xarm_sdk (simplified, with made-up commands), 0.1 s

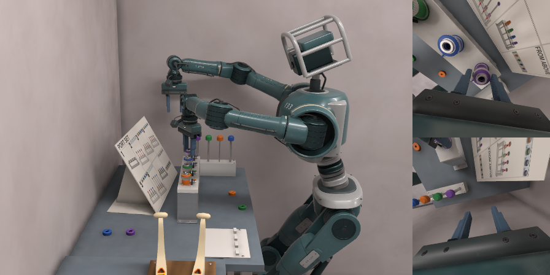R 607 -243 1048, -2 0 -100, 99 14 -1, 45. L 506 -55 923, 0 -1 -100, 67 -74 1, 43. Base. Camera 189 1678 1525, 14 -95 -29, -99 -15 2
right.set_servo_cartesian([607.3, -243.4, 1048.1, -179.2, -0.4, 98.0])
right.set_gripper_position(347)
left.set_servo_cartesian([505.8, -55.4, 922.8, 179.4, 0.4, 41.9])
left.set_gripper_position(330)
base.move(0.0, 0.0, 0.0)

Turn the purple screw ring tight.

right.set_servo_cartesian([607.3, -243.1, 1048.3, -179.2, -0.3, 97.9])
left.set_servo_cartesian([506.5, -55.3, 922.9, 179.5, 0.2, 54.0])
left.set_gripper_position(199)
base.move(0.1, 0.0, 0.0)
